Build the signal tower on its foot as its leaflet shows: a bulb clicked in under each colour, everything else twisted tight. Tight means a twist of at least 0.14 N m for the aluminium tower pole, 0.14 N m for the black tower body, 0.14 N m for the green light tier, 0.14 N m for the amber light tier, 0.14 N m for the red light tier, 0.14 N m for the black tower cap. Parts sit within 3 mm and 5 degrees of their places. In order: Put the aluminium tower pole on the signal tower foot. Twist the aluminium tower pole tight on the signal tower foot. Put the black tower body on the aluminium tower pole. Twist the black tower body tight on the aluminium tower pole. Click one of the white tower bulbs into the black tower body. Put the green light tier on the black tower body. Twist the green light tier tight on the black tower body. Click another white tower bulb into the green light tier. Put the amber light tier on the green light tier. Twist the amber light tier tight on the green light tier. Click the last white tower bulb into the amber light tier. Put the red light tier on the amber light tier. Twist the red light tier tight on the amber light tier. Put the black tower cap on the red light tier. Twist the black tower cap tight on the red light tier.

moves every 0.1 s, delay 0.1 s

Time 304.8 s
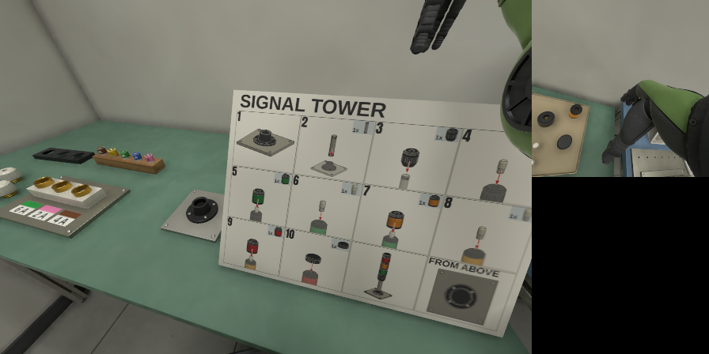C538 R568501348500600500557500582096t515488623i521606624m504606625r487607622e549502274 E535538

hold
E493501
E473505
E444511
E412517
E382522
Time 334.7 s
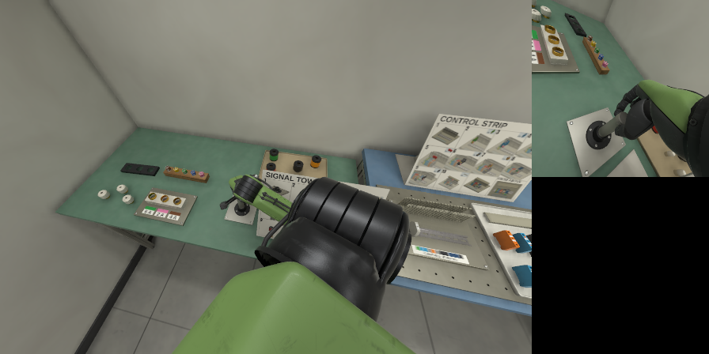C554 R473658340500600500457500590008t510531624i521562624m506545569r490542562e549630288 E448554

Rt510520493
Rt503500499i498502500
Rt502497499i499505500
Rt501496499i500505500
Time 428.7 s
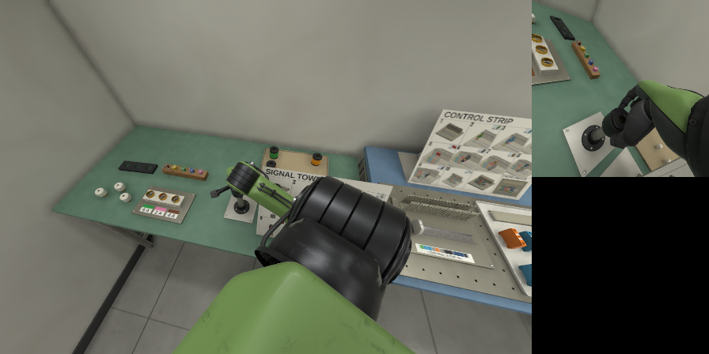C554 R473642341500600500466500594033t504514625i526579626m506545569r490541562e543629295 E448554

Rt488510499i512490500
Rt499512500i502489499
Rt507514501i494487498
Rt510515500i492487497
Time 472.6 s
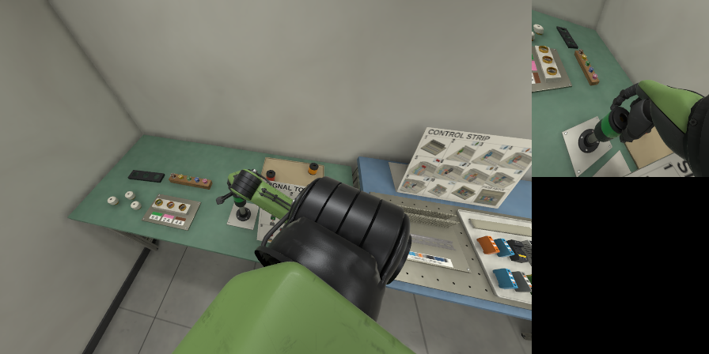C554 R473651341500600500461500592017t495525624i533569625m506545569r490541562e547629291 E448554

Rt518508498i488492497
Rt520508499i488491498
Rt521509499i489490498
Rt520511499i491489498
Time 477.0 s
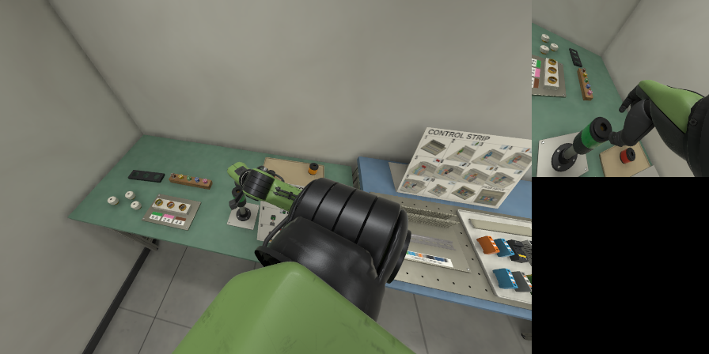C554 R476638346494596527438475574025t515519624i515575625m506544574r490540566e564619300 E448554

R505493521512485501500t500503500i500496500m500500501r500500501
R504495523510484500500t500503500i500496500
R503498526509483498500t499503500
R503502527507482497500t499500500i499500500
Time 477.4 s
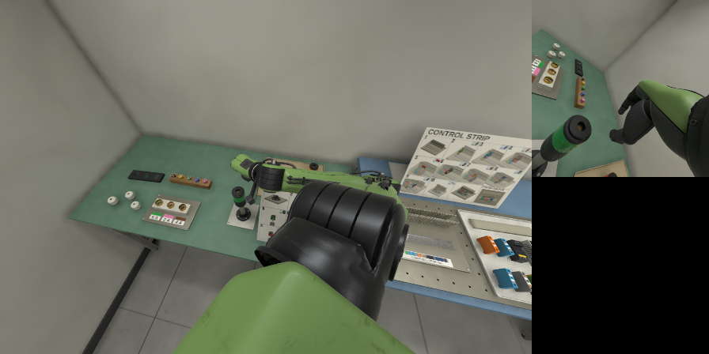C554 R478635356487591540423466554020t515522624i516570625m506544575r490540567e577596316 E448554

R503505526505482496500t500505499i500495499m500500499r500500499
R505508524503482495500t500501500i499499500
R508511524502482494500t500503500i500497500
R511513523502482494500t500500501i500501501m500500501
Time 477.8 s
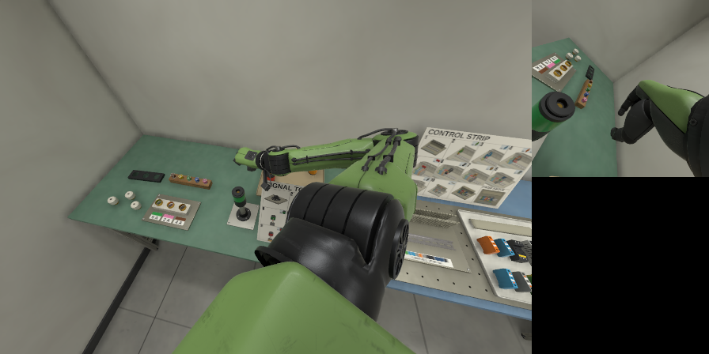C554 R480638365483590541411468533016t515525624i515568625m506543574r490540566e578579327 E448554

R513514521502482494500t500504500i500496500m500500501
R516514519501481494500t500499500i500501500
R520514517501481494500t500499500
R525515515502482494500i500502500
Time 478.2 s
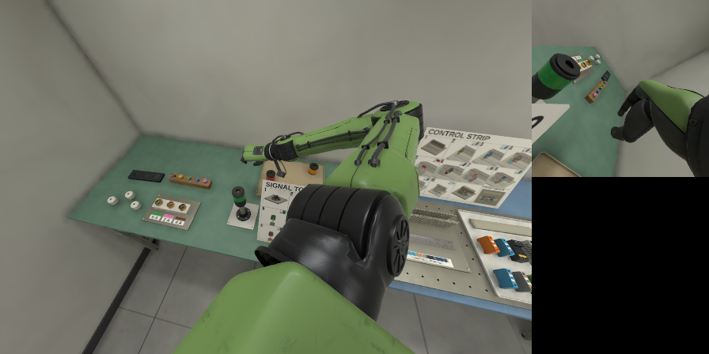C554 R487644374480591538403477503016t515525624i515568625m506543574r490540566e575563335 E448554

R529515512503482495500
R533516509503481496500
R537516507504481497500
R540515505505482498500
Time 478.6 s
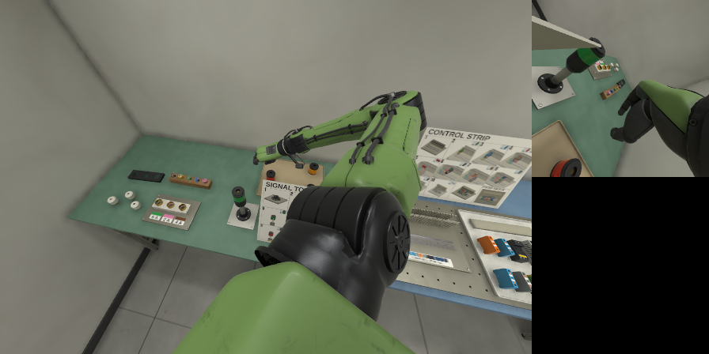C554 R500651379475590536404483476016t515525624i515569625m506543575r490540566e574561336 E448554

R544513502505482498500
R546511499505482498500
R548510497506482498500
R550509496506482498500
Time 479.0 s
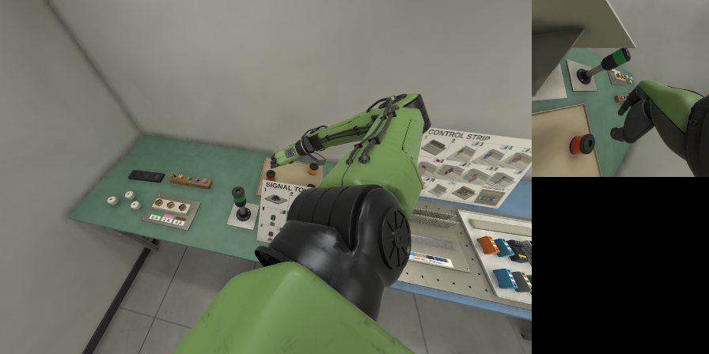C554 R519656379468587536414488451017t515525624i515569625m506543575r490540566e576562334 E448554

R551507494507482498500
R546504493506484499500
R535502494505488499500
R523501496503492499500
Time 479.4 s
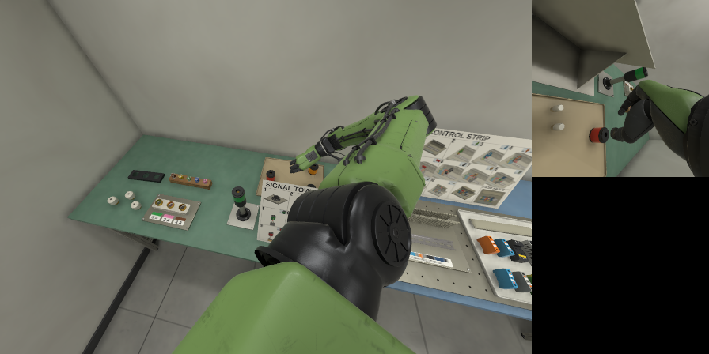C554 R537658377461585536427495432017t515525624i515569625m506543575r490540566e577562333 E448554

R512500497
R505500499500498499500
hold
R501500500
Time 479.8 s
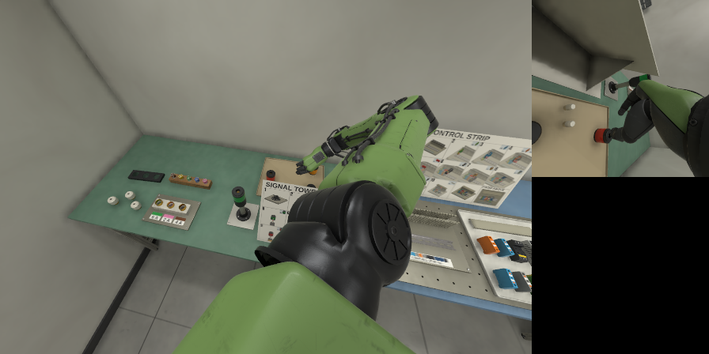C554 R541658376460585535430497429017t515525624i515569625m506543575r490540566e578562333 E448554

R500500500500500500500
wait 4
R500504499e500504500
R500510499e500511500
R500518500e501518499
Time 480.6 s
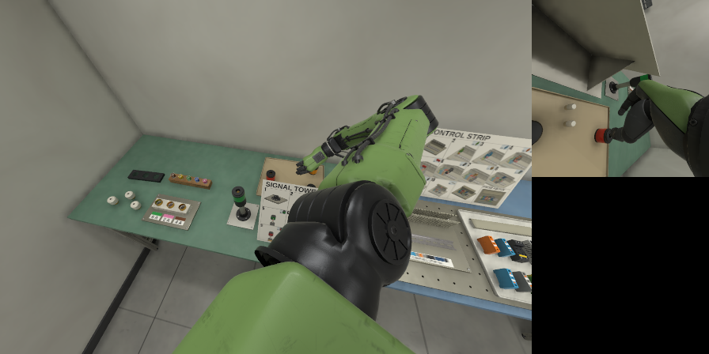C554 R541658376460585535430497429017t515525624i515569625m506543575r490540566e578562333 E448554

R500524501e501523499
R500529501e502525498
R500528501e501524499
R500526500e501524499
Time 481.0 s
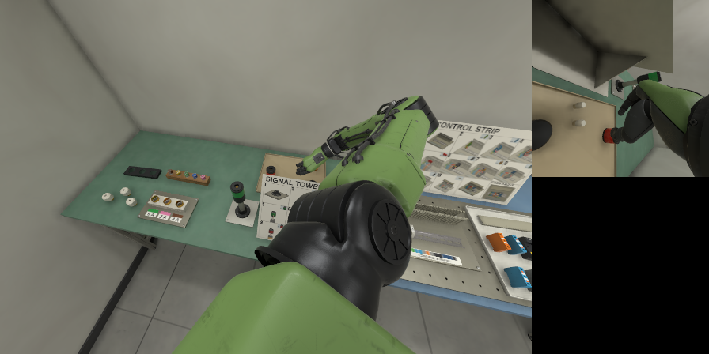C554 R541659376461584536429498429017t515525624i515569625m506543575r490540566e578562332 E448554

R500526501e501523499
R500524501e500523500
R500525502e500523500
R500523502e500523500
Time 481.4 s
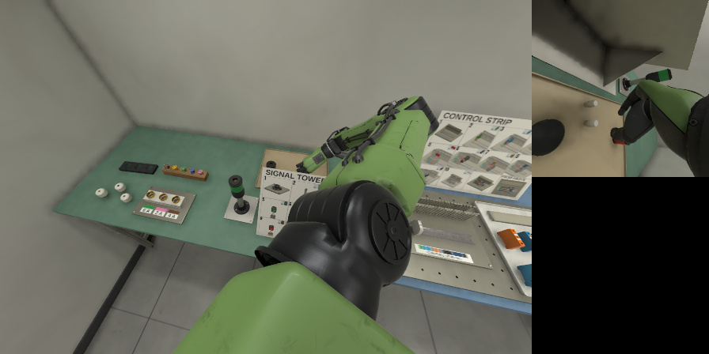C554 R541659376461585537429498429017t515525624i515569625m506543575r490540566e578562332 E448554

R500518501e499522501
R500510501e499514501
hold
hold
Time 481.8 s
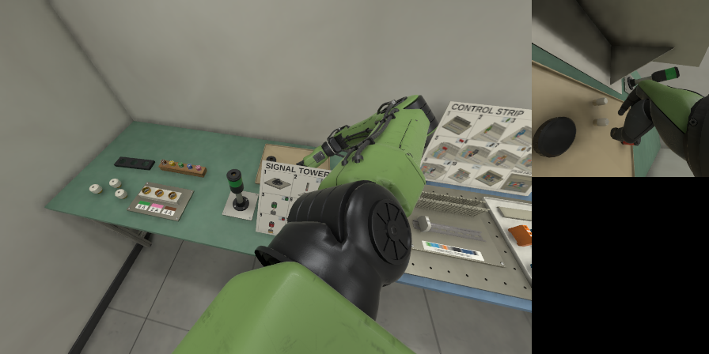C554 R541658376460585535430496429017t515525624i515569625m506543575r490540566e578562332 E448554

hold
hold
R499502499500501500500
R499507499501505500500
